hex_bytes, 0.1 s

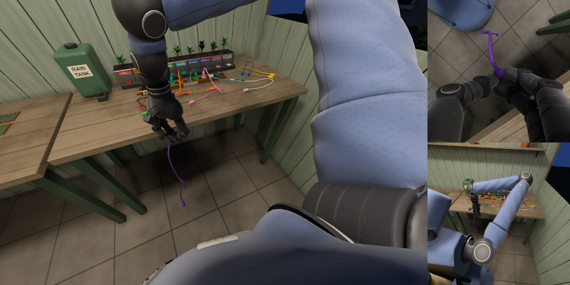R -146 381 360, 0 100 0, -93 0 37, 0, tips 0 -12 176, 15 16 178, -15 2 174. Base. Camera 1274, 0 75 66, 100 0 0

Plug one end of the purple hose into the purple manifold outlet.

7FE7FF780800800800FFF800800800800800800800800800800800800
